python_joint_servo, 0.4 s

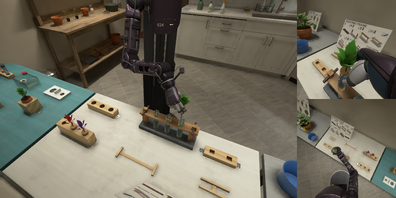R joints 26 12 -37 96 14 -61 64, 545 35 232, 11 56 -82, 98 -19 0, 25, tips 12 20 104, 20 56 105, 5 59 106, -9 36 47, -19 35 43. Torso joints 867. Base. Camera 1035 -156 724, -75 5 -66, 7 100 0
arm.servo_j([0.449, 0.210, -0.645, 1.669, 0.249, -1.059, 1.111])
arm.gripper.move(0.025)
arm.move_thumb(0.012, 0.020, 0.104)
arm.move_index(0.020, 0.056, 0.105)
arm.move_middle(0.005, 0.059, 0.106)
arm.move_ring(-0.009, 0.036, 0.047)
arm.move_little(-0.019, 0.035, 0.043)
torso.move(0.867)
base.move(0.000, 0.000, 0.000)

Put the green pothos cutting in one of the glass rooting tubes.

arm.servo_j([0.434, 0.200, -0.693, 1.524, 0.217, -0.899, 1.135])
arm.gripper.move(0.010)
arm.move_thumb(0.012, 0.026, 0.103)
arm.move_index(0.020, 0.053, 0.105)
arm.move_middle(0.006, 0.055, 0.104)
arm.move_little(-0.018, 0.035, 0.043)
